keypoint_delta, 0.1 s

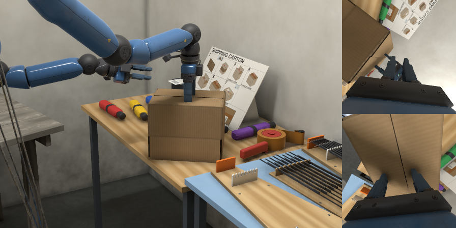R 67 595 1846, 0 100 2, 19 -2 98, 66. L -86 534 1916, 93 23 28, 8 -89 46, 22. Base. Camera 821, 0 34 94, 100 0 0

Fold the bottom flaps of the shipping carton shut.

R502509498500502496502500505 L503501501500501500500501500 B500500500
